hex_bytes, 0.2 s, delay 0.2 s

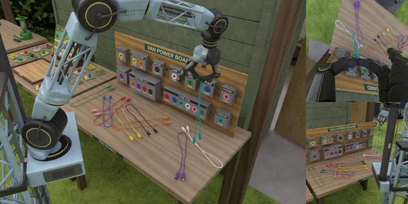R 225 557 1051, -3 99 17, -94 -9 32, 0, tips 0 -11 159, 30 95 176, 0 7 162, -30 94 177. Base. Camera 985, 0 54 84, 100 -1 0

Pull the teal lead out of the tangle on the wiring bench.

800800800800800800FF7800800800800800800800800800800800800800800800
